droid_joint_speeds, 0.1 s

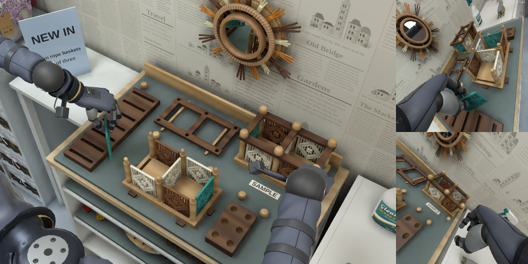R joints 83 75 -78 97 84 -58 8, 568 -396 1018, 1 0 -100, 96 26 1, 9, tips 15 30 124, 15 64 125, 6 44 74, -10 40 66, -21 39 59. L joints 91 57 -102 133 53 -56 54, 443 129 954, 2 -2 -100, -84 54 -2, 3, tips 15 -37 125, 24 -55 126, 7 -56 125, -10 -42 56, -22 -42 51. Torso joints 693. Base. Camera -23 -618 1931, 48 43 -76, 68 -74 1

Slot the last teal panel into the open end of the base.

[0.03, 0.01, -0.07, 0.00, 0.00, 0.05, 0.01, 0.90, 0.000, 0.000, 0.000, 0.000, 0.000, 0.000, 0.000, 0.000, 0.000, 0.000, 0.000, 0.000, 0.000, 0.000, 0.000, 0.05, -0.13, -0.09, -0.25, 0.45, 0.45, -0.89, 1.00, 0.000, 0.000, 0.000, 0.000, 0.000, 0.000, 0.000, 0.000, 0.000, 0.000, 0.000, 0.000, 0.000, 0.000, 0.000, 0.014, 0.000, 0.000, 0.00]
